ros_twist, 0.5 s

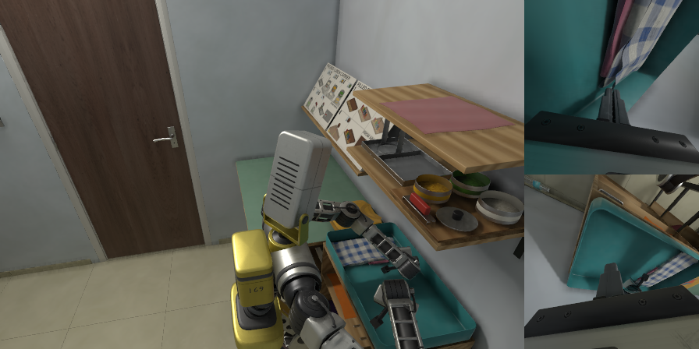R 354 -160 943, 33 27 -90, -64 76 0, 0. L 594 141 816, 46 71 -54, 0 60 80, 2. Base. Camera -109 -664 1826, 11 84 -53, 99 -16 -5

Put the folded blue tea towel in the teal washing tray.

right_twist: {linear: {x: 0.000, y: 0.000, z: 0.000}, angular: {x: 0.00, y: 0.00, z: 0.00}}
right_gripper: {position: 0.000}
left_twist: {linear: {x: 0.000, y: 0.000, z: -0.009}, angular: {x: -0.09, y: 0.01, z: 0.02}}
left_gripper: {position: 0.003}
cmd_vel: {linear: {x: 0.000, y: 0.000}, angular: {z: 0.000}}
